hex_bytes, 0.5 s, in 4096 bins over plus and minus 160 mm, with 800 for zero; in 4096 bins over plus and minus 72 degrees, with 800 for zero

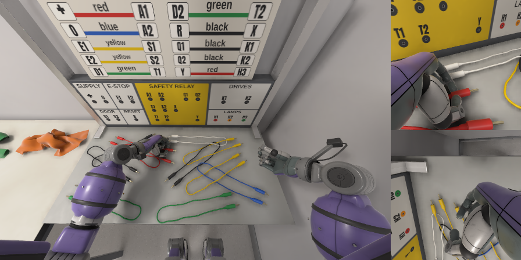R 226 423 236, -75 18 64, 29 95 7, 12, tips 18 28 107, 18 66 107, 6 44 74, -10 40 66. L -126 544 304, 54 84 -1, -16 10 -98, 0, tips 18 -35 106, 18 -56 108, 7 -44 64, -10 -42 57. Base. Head 0 52. Camera 1362, 0 79 62, 100 0 0

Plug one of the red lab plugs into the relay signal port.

800800800800800800E048008008008008008008008008008008008009887AC67F7C67FC765FFF8008238197F67E78198017F37F48007ED7F1800800800800800
